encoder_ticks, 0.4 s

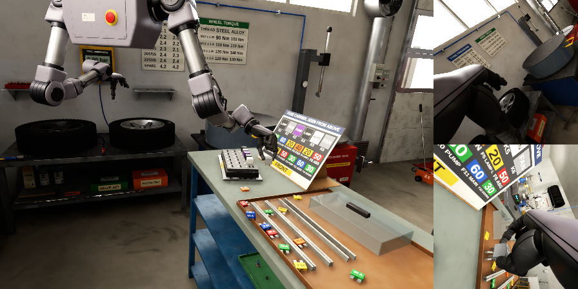R joints -15 24 85 -25 -101 77, 190 -563 134, -59 -18 -79, 9 -98 15, 11, tips 14 29 124, 22 65 126, 5 45 64, -12 42 56, -28 40 51. L joints -25 5 135 0 -45 -2, 408 288 310, 47 8 -88, -88 10 -47, 96, tips 15 12 123, 26 -105 124, 5 -106 125, -16 -106 122, -40 -102 103. Torso joints 714. Base. Camera -903 -658 508, 92 27 -29, 29 -95 5
1877,2320,3017,1761,899,2920,11,14,29,124,22,65,126,5,45,64,-12,42,56,-28,40,51,1762,2107,3584,2048,1538,2025,96,15,12,123,26,-105,124,5,-106,125,-16,-106,122,-40,-102,103,714,0,0,2048

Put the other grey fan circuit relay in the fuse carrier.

1875,2322,3020,1765,900,2922,0,21,57,113,19,37,113,5,45,63,-12,42,56,-27,40,51,1763,2101,3584,2046,1536,2019,96,15,12,123,26,-105,124,5,-106,125,-16,-106,122,-40,-102,103,714,11,43,2128
